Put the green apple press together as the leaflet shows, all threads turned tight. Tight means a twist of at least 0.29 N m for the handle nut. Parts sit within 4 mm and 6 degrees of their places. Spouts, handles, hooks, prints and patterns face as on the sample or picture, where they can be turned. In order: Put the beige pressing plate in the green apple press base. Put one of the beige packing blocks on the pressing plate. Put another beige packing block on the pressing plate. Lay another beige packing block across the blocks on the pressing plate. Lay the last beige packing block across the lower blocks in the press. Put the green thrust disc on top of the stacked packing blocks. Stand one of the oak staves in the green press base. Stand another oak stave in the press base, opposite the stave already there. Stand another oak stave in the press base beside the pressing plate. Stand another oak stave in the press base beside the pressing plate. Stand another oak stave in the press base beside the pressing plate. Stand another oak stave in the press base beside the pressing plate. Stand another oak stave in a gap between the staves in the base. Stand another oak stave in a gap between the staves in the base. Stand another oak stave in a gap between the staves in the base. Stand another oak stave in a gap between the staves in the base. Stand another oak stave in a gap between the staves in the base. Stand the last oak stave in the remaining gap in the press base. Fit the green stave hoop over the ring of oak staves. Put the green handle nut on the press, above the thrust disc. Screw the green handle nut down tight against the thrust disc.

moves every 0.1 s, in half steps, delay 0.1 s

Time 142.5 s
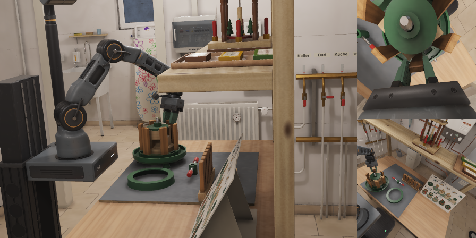C513 R481627759478594474424501565030e427542735

hold
R500506500500498500510
hold
R499506498500500500500
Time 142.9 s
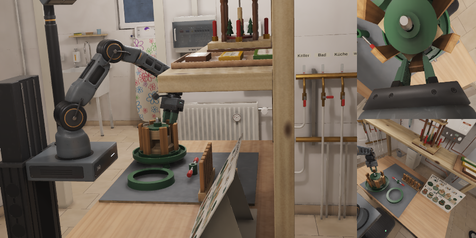C513 R481627759479594474424501565030e427542735

hold
hold
hold
R500490500
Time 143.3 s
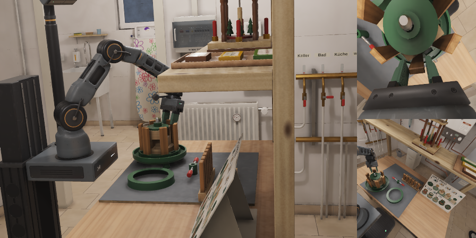C513 R481628758479594474424501565040e427542735

R500476500
R501458497502498499500
R504442494503494497500
R514446480505490496500
